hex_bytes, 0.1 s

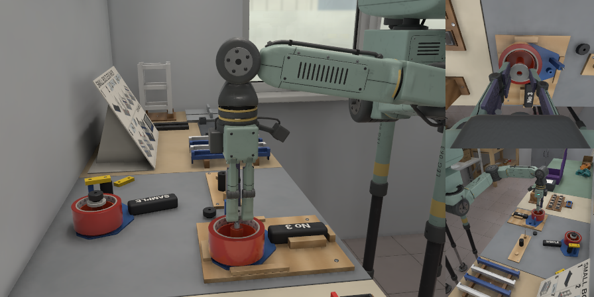R 23 297 626, 0 100 0, -14 0 99, 36. Base. Camera 406, 0 30 95, 100 1 0

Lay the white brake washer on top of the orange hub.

800800814800800800C7C800800800
